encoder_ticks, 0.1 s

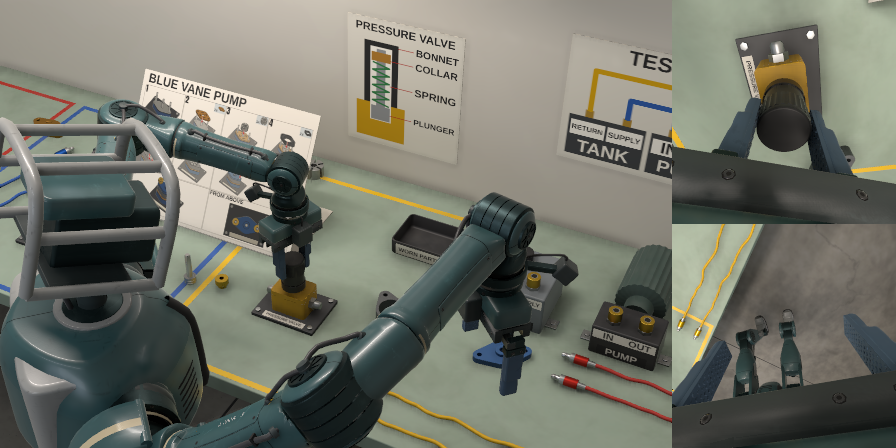R joints 137 27 -122 69 -49 99 -146, 504 -202 402, 0 0 -100, 0 -100 0, 110. L joints 113 78 -122 112 91 -79 146, 389 384 108, 0 0 -100, 92 39 0, 44. Torso joints 423. Base. Camera 48 -1073 1363, 22 76 -61, 96 -29 -1
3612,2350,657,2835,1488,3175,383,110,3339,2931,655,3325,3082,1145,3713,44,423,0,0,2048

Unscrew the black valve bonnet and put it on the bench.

3612,2352,656,2840,1488,3172,385,110,3337,2933,659,3325,3082,1143,3927,35,424,0,0,2048
